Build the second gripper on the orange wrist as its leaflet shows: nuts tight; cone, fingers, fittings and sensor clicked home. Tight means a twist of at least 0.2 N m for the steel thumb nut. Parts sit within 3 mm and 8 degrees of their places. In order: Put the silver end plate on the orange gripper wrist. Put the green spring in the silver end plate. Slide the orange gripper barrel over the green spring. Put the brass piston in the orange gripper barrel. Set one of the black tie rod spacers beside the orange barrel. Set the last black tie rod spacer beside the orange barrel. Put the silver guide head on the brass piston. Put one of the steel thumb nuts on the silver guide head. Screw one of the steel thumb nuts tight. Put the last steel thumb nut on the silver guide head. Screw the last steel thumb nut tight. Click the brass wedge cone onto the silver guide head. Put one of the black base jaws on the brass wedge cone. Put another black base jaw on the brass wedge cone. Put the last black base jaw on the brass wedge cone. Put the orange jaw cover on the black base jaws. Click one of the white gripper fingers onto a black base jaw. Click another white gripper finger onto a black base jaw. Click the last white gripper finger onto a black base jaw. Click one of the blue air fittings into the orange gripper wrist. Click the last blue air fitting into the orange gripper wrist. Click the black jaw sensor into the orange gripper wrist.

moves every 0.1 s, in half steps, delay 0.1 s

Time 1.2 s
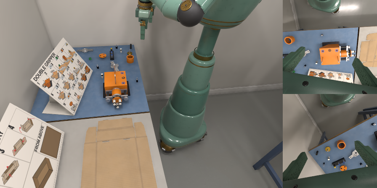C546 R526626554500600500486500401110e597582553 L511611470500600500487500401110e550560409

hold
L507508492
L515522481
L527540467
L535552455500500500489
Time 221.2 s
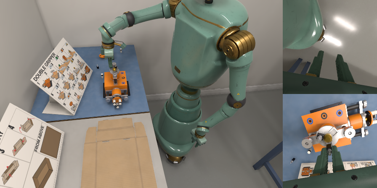C546 R464664465500600500513500401011e488620533 L612792407500600500542499409030e637670408

R500508500
hold
hold
hold
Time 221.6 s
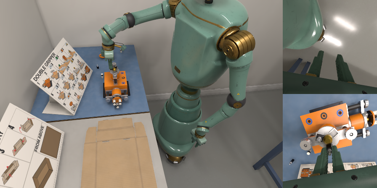C546 R464666465500600500513500401011e488621533 L612792407500600500542499409030e637670408

hold
R502500501501500498500
R502502501
R500506500
R500510500
R502510501
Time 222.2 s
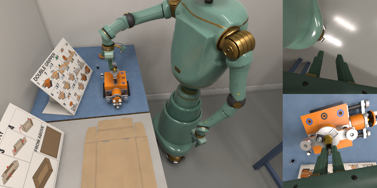C546 R464667465500600500513500401011e488621533 L612792407500600500542499409030e637670408

R502514501
R500500500
hold
hold
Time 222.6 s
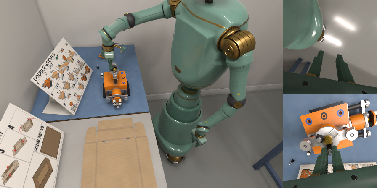C546 R464667465500600500513500401011e488621532 L612792407500600500542499409030e637670408

hold
hold
hold
hold
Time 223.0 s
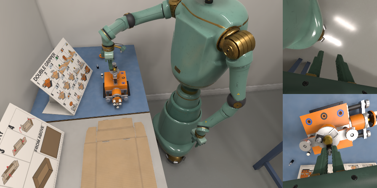C546 R464668465500600500513500401011e488622533 L612792407500600500542499409030e637670408

R502498501
R503496499
R502500501
R502506501
R502512501
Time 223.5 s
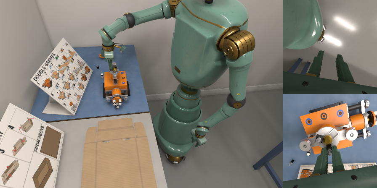C546 R464667465500600500513500401011e488621533 L612792407500600500542499409030e637670408

R500510500
hold
hold
R502502501499500502510
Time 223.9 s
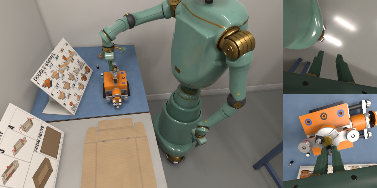C546 R464669465500600500513500401011e489622533 L612792407500600500542499409030e637670408

R502502501499500502508
hold
hold
R500490500
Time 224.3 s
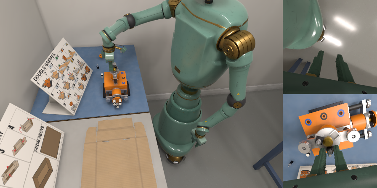C546 R464669465500600500513500401019e489623533 L612792407500600500542499409030e637670408

R500472500
R497456505500494500500
R489448521502484501500
R476462540500470500500
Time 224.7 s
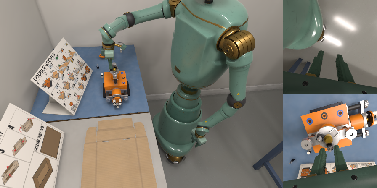C546 R464664466500600499514500401019e488619534 L612792407500600500542499409030e637670408

R465496556501452498500
R459526564503442499503e515532535
R460534562502438501500e517540532
R464532558500438500503e517534527
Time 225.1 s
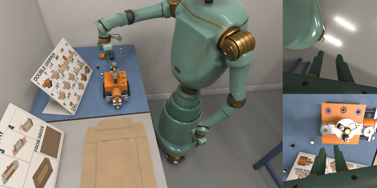C546 R457662476500600500545500411022e489620540 L612792407500600500542499409030e637670408

R466530554500436500500
R466530554501436503500
R467530553501438503500
R469528549502438501503
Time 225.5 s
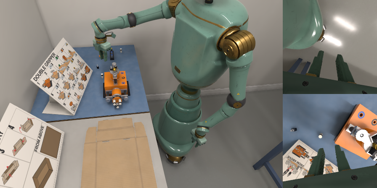C546 R449669489500600500581500442025e492627546 L612792407500600500542499409030e637670408

R469528549502436501500
R468528551500436500500
R467528553500438500500
R467528553501438503500
